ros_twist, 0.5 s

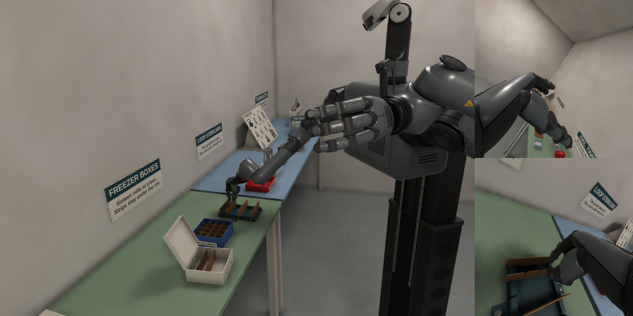R 435 -561 70, 9 -7 -99, 25 -96 9, 1, tips 17 34 123, 25 59 125, 6 44 75, -13 40 67. L 484 350 634, 94 -31 -17, -34 -91 -24, 96, tips 17 13 122, 29 -106 123, 6 -107 125, -18 -107 121. Camera 711 795 757, -21 -92 -33, -97 25 -7

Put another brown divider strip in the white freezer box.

right_twist: {linear: {x: -0.001, y: 0.000, z: -0.040}, angular: {x: 0.00, y: -0.02, z: 0.00}}
right_gripper: {position: 0.001}
right_thumb: {thumb_x: 0.000, thumb_y: 0.000, thumb_z: 0.000}
right_index: {index_x: 0.000, index_y: 0.000, index_z: 0.000}
right_middle: {middle_x: 0.000, middle_y: 0.000, middle_z: 0.000}
right_ring: {ring_x: 0.000, ring_y: 0.000, ring_z: 0.000}
left_twist: {linear: {x: 0.000, y: 0.000, z: 0.000}, angular: {x: 0.00, y: 0.00, z: 0.00}}
left_gripper: {position: 0.096}
left_thumb: {thumb_x: 0.000, thumb_y: 0.000, thumb_z: 0.000}
left_index: {index_x: 0.000, index_y: 0.000, index_z: 0.000}
left_middle: {middle_x: 0.000, middle_y: 0.000, middle_z: 0.000}
left_ring: {ring_x: 0.000, ring_y: 0.000, ring_z: 0.000}
